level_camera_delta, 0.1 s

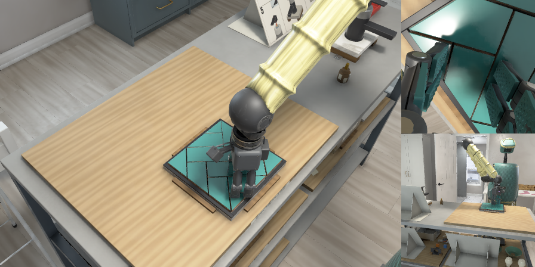R 106 755 532, 0 100 0, -4 0 100, 56. Base. Camera 1675, 1 74 67, 100 -2 0

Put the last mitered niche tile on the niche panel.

R500491501500500500540 B500500500
